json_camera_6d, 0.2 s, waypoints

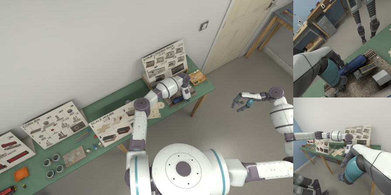R 646 74 1256, -47 75 45, -70 -63 32, 9, tips 21 37 153, 24 79 155, 9 54 93. L 343 -8 1625, 3 19 98, -48 -86 18, 26, tips 21 -34 153, 33 -81 154, 9 -80 154. Base. Camera 2392, -4 -43 -90
{"right": {"position": [0.646, 0.074, 1.256], "rotation": [-0.531, 0.164, -0.831, -0.702, -0.635, 0.323], "gripper": 0.009, "thumb": [0.021, 0.037, 0.153], "index": [0.024, 0.079, 0.155], "middle": [0.009, 0.054, 0.093]}, "left": {"position": [0.343, -0.008, 1.625], "rotation": [-0.878, 0.474, -0.064, -0.477, -0.860, 0.178], "gripper": 0.026, "thumb": [0.021, -0.034, 0.153], "index": [0.033, -0.081, 0.154], "middle": [0.009, -0.080, 0.154]}, "base": [0.000, 0.000, 0.000]}

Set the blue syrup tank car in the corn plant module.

{"right": {"position": [0.646, 0.075, 1.256], "rotation": [-0.531, 0.164, -0.831, -0.702, -0.635, 0.323], "gripper": 0.009, "thumb": [0.021, 0.037, 0.153], "index": [0.024, 0.079, 0.155], "middle": [0.009, 0.055, 0.093]}, "left": {"position": [0.342, -0.008, 1.625], "rotation": [-0.879, 0.472, -0.070, -0.476, -0.861, 0.177], "gripper": 0.012, "thumb": [0.024, -0.051, 0.148], "index": [0.032, -0.072, 0.152], "middle": [0.008, -0.073, 0.151]}, "base": [0.000, 0.000, 0.000]}
